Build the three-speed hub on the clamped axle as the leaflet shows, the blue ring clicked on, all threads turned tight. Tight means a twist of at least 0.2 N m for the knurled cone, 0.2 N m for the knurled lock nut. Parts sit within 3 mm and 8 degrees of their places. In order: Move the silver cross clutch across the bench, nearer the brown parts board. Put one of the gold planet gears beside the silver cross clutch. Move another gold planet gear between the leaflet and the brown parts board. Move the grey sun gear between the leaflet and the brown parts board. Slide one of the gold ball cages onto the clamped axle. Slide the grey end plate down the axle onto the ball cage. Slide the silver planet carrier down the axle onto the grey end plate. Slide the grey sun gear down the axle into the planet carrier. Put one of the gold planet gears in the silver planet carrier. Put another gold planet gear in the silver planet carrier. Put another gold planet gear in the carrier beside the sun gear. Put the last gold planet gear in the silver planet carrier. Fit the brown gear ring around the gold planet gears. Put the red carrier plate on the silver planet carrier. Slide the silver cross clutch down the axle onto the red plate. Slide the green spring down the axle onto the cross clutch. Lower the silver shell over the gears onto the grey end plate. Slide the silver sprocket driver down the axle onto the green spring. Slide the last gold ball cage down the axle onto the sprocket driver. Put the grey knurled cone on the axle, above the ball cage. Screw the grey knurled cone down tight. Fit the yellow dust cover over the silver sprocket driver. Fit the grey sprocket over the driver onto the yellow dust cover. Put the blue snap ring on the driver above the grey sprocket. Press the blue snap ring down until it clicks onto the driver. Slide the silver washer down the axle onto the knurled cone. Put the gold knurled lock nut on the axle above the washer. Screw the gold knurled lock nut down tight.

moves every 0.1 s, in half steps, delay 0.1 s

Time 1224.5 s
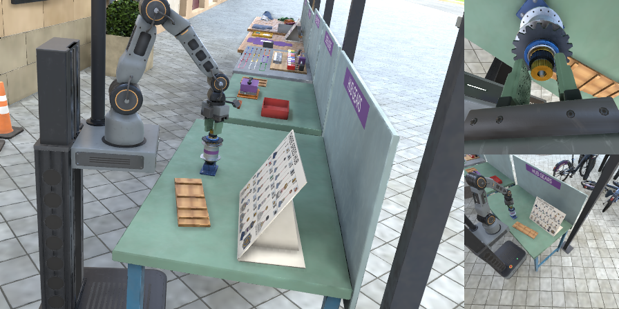C522 R498651679501600500587499450033e439542663

R500498500500396500500
R500500500500396500500
R500500500500396500500
R500500500500396500500
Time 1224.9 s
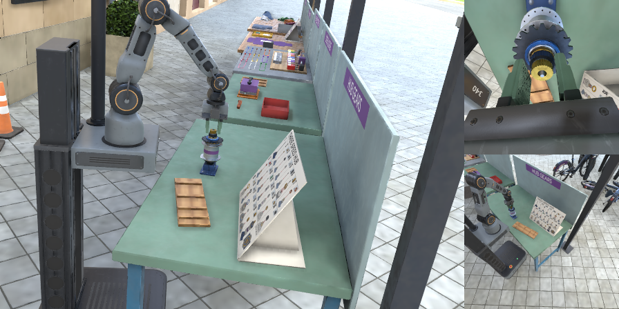C522 R498651679501600500597499523033e439542663

R500500500500396500500
R500500500500394500500
R500500500499394502500
R500500500499396502500
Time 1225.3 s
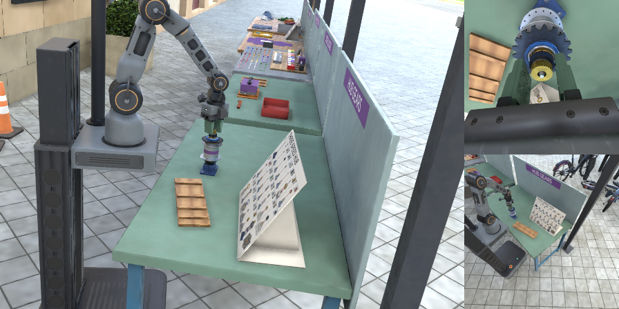C522 R498651679501600501555499583033e439542663

R500500500502396501500
R500500500502396501500
R500500500500396500500
R500500500500396500500
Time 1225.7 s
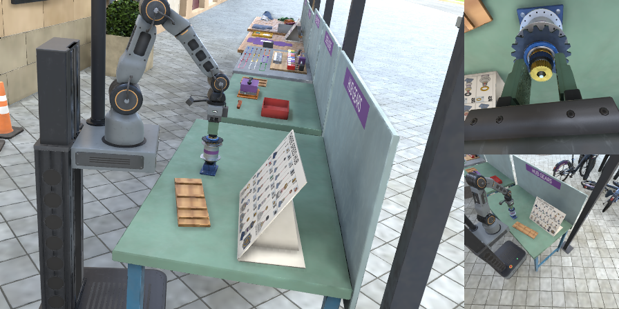C522 R498651679500600501484499599033e439542663

R500500500500396500466
R500500500500396500500
R500500500500402500500
R500500500500436500500
